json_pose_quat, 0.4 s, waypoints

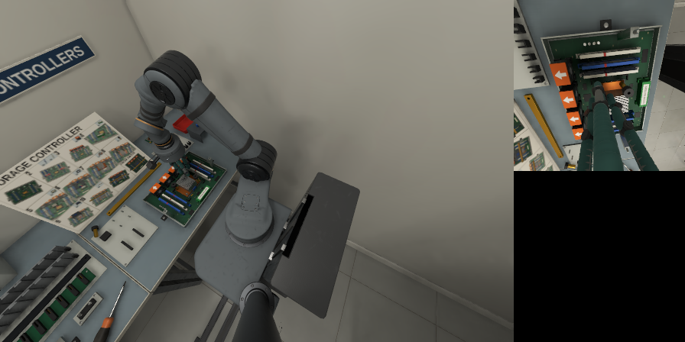R 461 -81 67, 0 0 -100, -80 -60 0, 30. Base. Camera -27 110 750, 25 -44 -86, -87 -49 0
{"arm": {"position": [0.461, -0.081, 0.067], "rotation": [0.001, 0.895, -0.446, 0.001], "gripper": 0.030}, "base": [0.000, 0.000, 0.000]}

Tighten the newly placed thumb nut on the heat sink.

{"arm": {"rotation": [0.000, 1.000, -0.020, 0.002]}}
